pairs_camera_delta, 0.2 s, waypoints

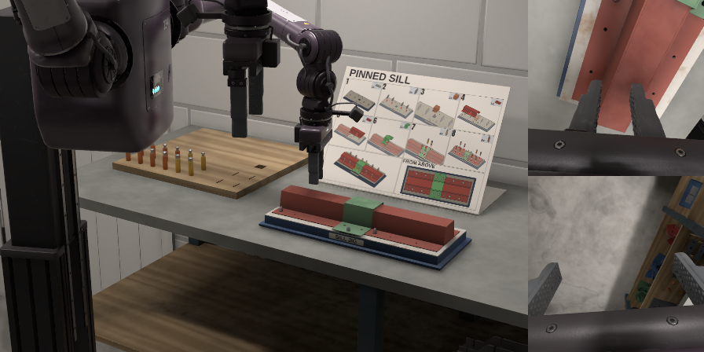R -23 -85 1271, 0 94 34, 18 -33 93, 110. L 113 0 1920, 1 94 33, -30 32 -90, 27. Base. Camera 746, -1 -94 -33

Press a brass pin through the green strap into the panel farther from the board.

R: position x=+0 y=+0 z=+0 rotation rx=+0.0 ry=+0.0 rz=-0.1 | L: position x=-40 y=-11 z=+34 rotation rx=+0.2 ry=-10.1 rz=-2.9 | base forward=+0 left=+0 turn_left=+0.0
